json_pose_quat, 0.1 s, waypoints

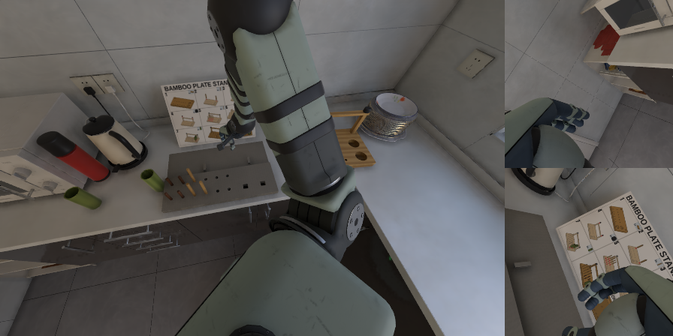R 464 -319 1001, -1 -1 -100, 98 -20 -1, 30, tips 12 18 105, 20 61 105, 5 61 105, -8 34 55. L 411 456 1154, 0 0 -100, -82 -58 -1, 81, tips 13 10 103, 18 -89 104, 3 -89 105, -11 -90 102. Base. Head -48 56. Camera 101 -52 1501, 37 -41 -83, -74 -67 0
{"right": {"position": [0.464, -0.319, 1.001], "rotation": [0.001, -0.774, -0.633, 0.005], "gripper": 0.030, "thumb": [0.012, 0.018, 0.105], "index": [0.020, 0.061, 0.105], "middle": [0.005, 0.061, 0.105], "ring": [-0.008, 0.034, 0.055]}, "left": {"position": [0.411, 0.456, 1.154], "rotation": [0.002, -0.888, 0.459, -0.001], "gripper": 0.081, "thumb": [0.013, 0.010, 0.103], "index": [0.018, -0.089, 0.104], "middle": [0.003, -0.089, 0.105], "ring": [-0.011, -0.090, 0.102]}, "base": [0.000, 0.000, 0.000], "head": [-0.837, 0.986]}

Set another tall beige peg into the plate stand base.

{"right": {"position": [0.469, -0.265, 0.991], "rotation": [0.001, -0.737, -0.675, 0.001]}, "left": {"rotation": [0.002, -0.887, 0.461, -0.001]}, "head": [-0.835, 0.986]}
